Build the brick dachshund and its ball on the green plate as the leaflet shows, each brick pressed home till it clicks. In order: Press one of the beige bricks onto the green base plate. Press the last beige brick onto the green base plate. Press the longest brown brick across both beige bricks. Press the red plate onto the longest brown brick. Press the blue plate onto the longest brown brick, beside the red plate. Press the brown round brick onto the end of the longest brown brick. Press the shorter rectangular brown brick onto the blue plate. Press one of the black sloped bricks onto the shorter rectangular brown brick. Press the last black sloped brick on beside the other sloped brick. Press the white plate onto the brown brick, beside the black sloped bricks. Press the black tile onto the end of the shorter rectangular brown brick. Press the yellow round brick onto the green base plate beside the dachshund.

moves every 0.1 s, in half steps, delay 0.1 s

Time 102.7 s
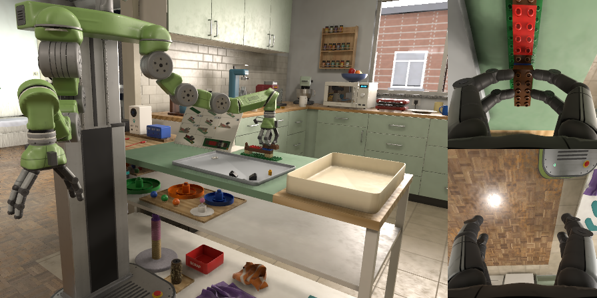C512 R395577443500600500561500580126t518426647i518574647m482574647r482426647e374542511 L560585676501600501559499581026t519522630i518480629m482480629r482522629e492529637

L495496497
hold
L498500498
L498506500
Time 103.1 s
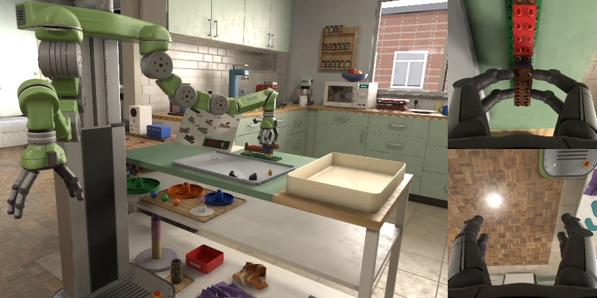C512 R395577442500600500561500580126t518426647i518574647m482574647r482426647e374542511 L559585675503600502559497581026t519522630i518480629m482480630r482522629e491530636

L498508500
L496512501
L496518501
L496526501
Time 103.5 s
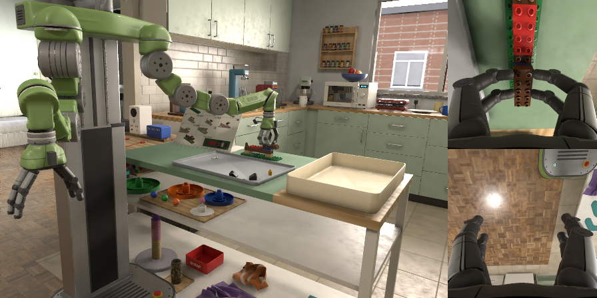C512 R395578442500600500561500580126t518426647i518574647m482574647r482426647e374542511 L559585676503600502559496581026t519522630i518480629m482480629r482522629e491530637

L498530498
L498532498
L496532499
hold
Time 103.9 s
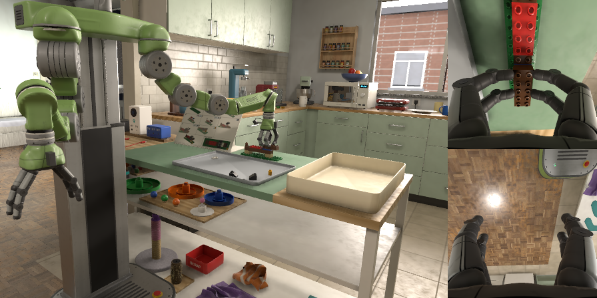C512 R394578442500600500561500580126t518426647i518574647m482574647r482426647e374542511 L559586676504600503559495581026t519522629i518480628m482480628r482522629e491530636

L496532501
hold
L496530501t500494498i500509497m500510497r500490496
L496516499t500498499i500504499m500504499r500496499
L496504499t500501500i500500501m500500501r500501500
L498502500t500501500i500499500m500499500r500501500
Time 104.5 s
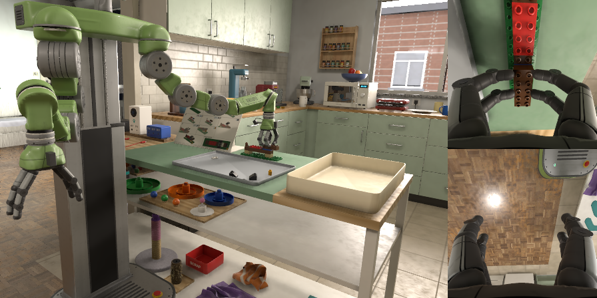C512 R395578442500600500561500580126t518426647i518574647m482574647r482426647e374542511 L559586675503600502559496581027t519523629i518480628m482480629r482522629e491531636

L496500501t500502500i500498500m500498500r500502500
L496500499t500503500i500497500m500497500r500503500
Lt500505501i500495500m500495500r500505500
Lt500504500r500505500
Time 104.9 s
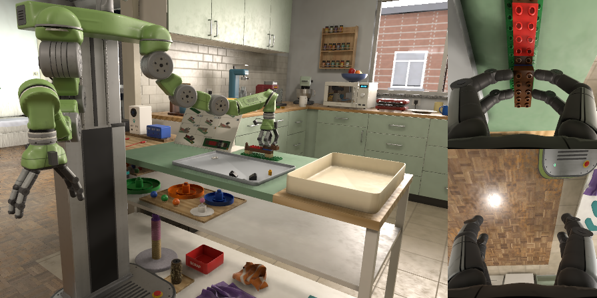C512 R395577442500600500561500580126t518426647i518574647m482574647r482426647e374542511 L559587675503600502559497581033t519526629i518477628m482477629r482525629e491531636

Lm500496500r500503500
Lt500501500i500497501m500497501r500501501
L498496500t500501501i500497502m500497502r500501501
L498482500t500503501i500494502m500495502r500503501
L496470499m500495501r500503501
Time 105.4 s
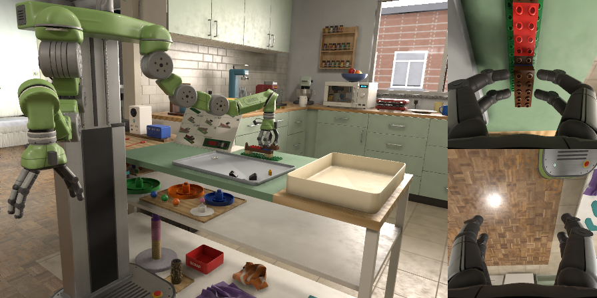C512 R395577442500600500561500580126t518426647i518574647m482574647r482426647e374542511 L559586676503600502559497581040t519529630i518473629m482473630r482528630e491530636

L492466491
L488470480500498500500
L477482458500496500500r500501500
L469498435500494500500
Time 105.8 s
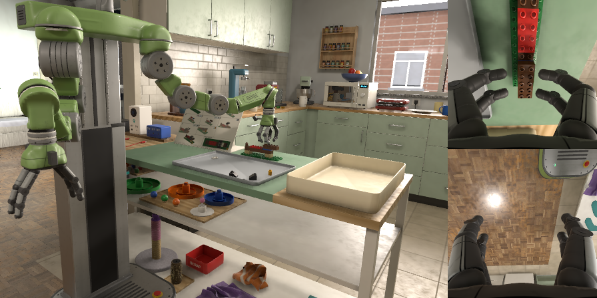C512 R395577442500600500561500580126t518426647i518574647m482574647r482426647e374542511 L558580673503600502558496582047t519531630i518469630m482469630r482531631e488532633

L459508418498490500500
L455510409498488500500
L452510404498488500500
L452510404496490501500
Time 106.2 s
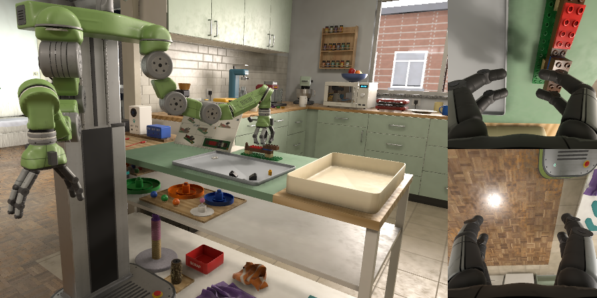C512 R395577442500600500561500580126t518426647i518574647m482574647r482426647e374542511 L549581655504600502552496586047t519531630i518469630m482468630r482531631e478542622

L452512404496490501500
L452512404496488501500
L454512403496488501500
L454512403496490503500
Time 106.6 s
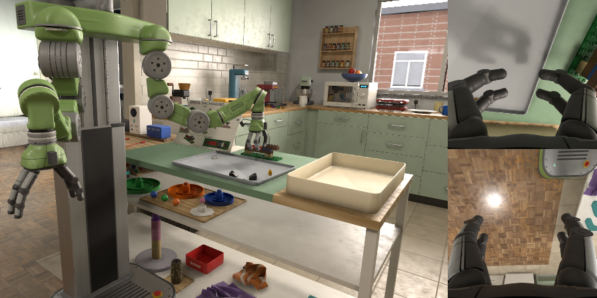C512 R395577442500600500561500580126t518426647i518574647m482574647r482426647e374542511 L540583634505600501544497590047t519531630i518469630m482468630r482532631e466549612

L452512404498490502500
L453512405498488500500
L455512405496488501500
L454512403496490501500
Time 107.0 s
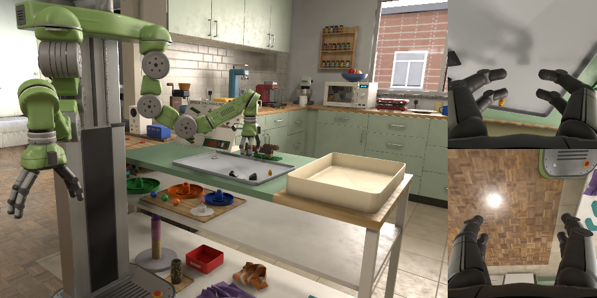C512 R395578442500600500561500580126t518426647i518574647m482574647r482426647e374542511 L530586613505600501537498593047t519531630i518469630m482468630r482532631e455554604

L455512405496490501500
L455512409496488501500
L459510418498490500500
L466510433498492500500
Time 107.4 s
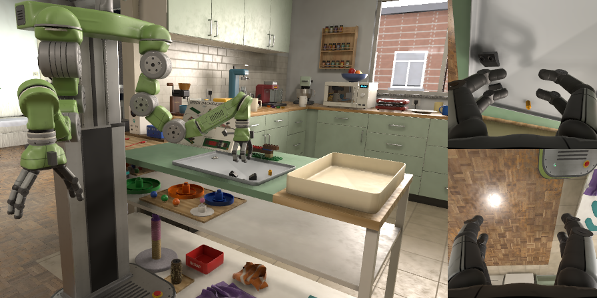C512 R395578442500600500561500580126t518426647i518574647m482574647r482426647e374542511 L520588593505600499529499596047t519531630i518469630m482468630r482532631e447557599

L476512452
L483512467498496500500
L491514484
L497516495
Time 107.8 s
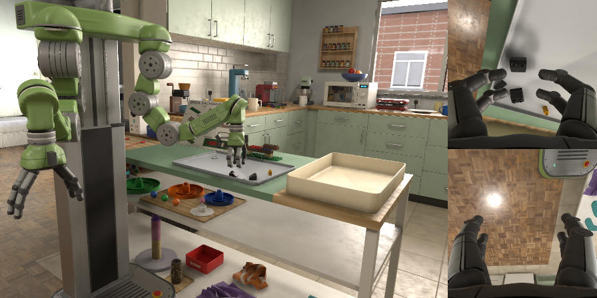C512 R395578442500600500561500580126t518426647i518574647m482574647r482426647e374542511 L516591583505600499525499597047t519531630i518469630m482468630r482532631e444560598

hold
L498502502
hold
hold
